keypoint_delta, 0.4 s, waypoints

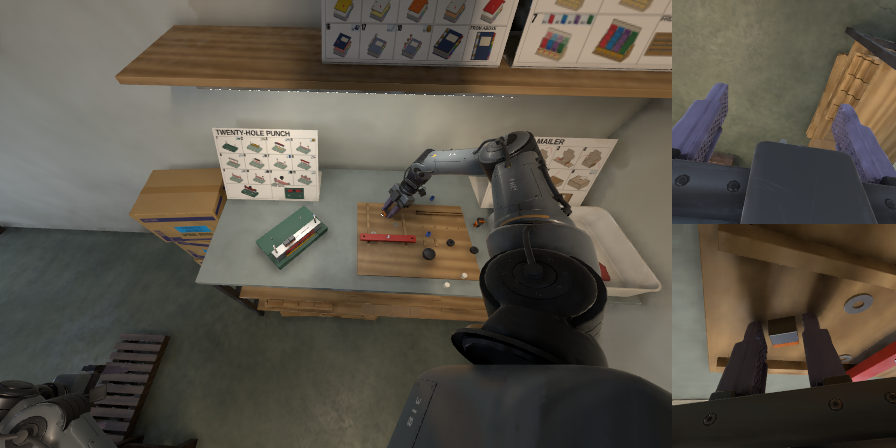R 223 787 557, -41 89 -19, 41 0 -91, 33. L -537 663 -63, 0 100 0, 0 0 100, 94. Base. Camera 814, 0 85 53, 100 0 0

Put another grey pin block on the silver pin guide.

R500500500514500471487500531 L500500500 B500500500
